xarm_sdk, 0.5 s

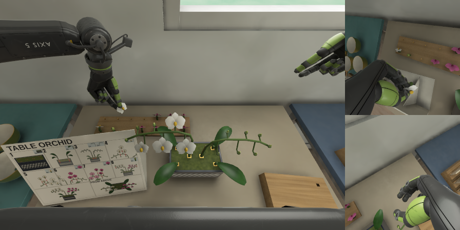R 431 -366 435, -2 55 -83, 44 -74 -50, 25, tips 15 27 124, 23 67 125, 6 67 125, -10 40 66, -21 39 60. L 416 196 299, -44 -32 -84, -42 -75 51, 0, tips 15 -38 124, 24 -53 126, 7 -52 126, -10 -41 61, -22 -40 55. Base. Head 0 54. Camera 96 -1 682, 58 0 -81, 0 -100 0
right.set_servo_cartesian([431.0, -366.3, 434.7, -149.0, -13.4, 22.8])
right.set_gripper_position(217)
right.move_thumb(15.2, 27.2, 124.4)
right.move_index(23.3, 66.8, 125.3)
right.move_middle(6.0, 66.7, 125.1)
right.move_ring(-10.1, 40.5, 66.3)
right.move_little(-21.3, 39.3, 59.6)
left.set_servo_cartesian([415.7, 195.8, 298.9, 148.7, 11.4, -35.8])
left.set_gripper_position(0)
left.move_thumb(15.4, -38.2, 124.5)
left.move_index(24.1, -53.0, 125.8)
left.move_middle(6.6, -52.0, 125.6)
left.move_ring(-10.3, -40.8, 61.0)
left.move_little(-21.7, -40.1, 55.0)
base.move(0.0, 0.0, 0.0)
head.move(0.1, 54.3)

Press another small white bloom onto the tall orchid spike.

right.set_servo_cartesian([430.9, -366.6, 435.0, -149.0, -13.5, 22.8])
right.set_gripper_position(219)
right.move_thumb(15.2, 26.8, 123.9)
right.move_index(23.2, 67.1, 125.3)
right.move_middle(6.0, 65.9, 124.9)
right.move_ring(-10.2, 40.6, 66.5)
right.move_little(-21.0, 38.8, 58.9)
left.set_servo_cartesian([374.1, 131.5, 353.4, 148.9, 11.0, -74.8])
left.move_thumb(15.9, -42.7, 123.3)
left.move_index(23.6, -50.8, 125.1)
left.move_middle(6.3, -49.5, 124.5)
left.move_ring(-10.4, -41.0, 60.9)
left.move_little(-21.2, -39.3, 55.5)
base.move(0.1, 0.0, 0.0)
